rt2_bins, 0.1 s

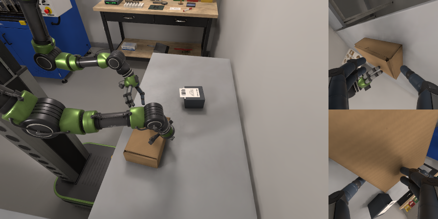R 596 33 81, -24 54 -81, -81 34 47, 74, tips 0 -46 145, 12 45 147, -12 45 146. L 451 141 123, 38 -68 -63, 39 73 -56, 75, tips 0 47 145, 12 -46 146, -12 -45 146. Base. Camera 694 -420 753, -12 65 -75, 98 18 0

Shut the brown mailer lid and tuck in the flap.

0 128 127 127 127 126 131 111 128 128 128 128 128 128 128 128 128 128 129 129 128 128 128 102 128 128 128 128 128 128 128 128 128 128 128 128
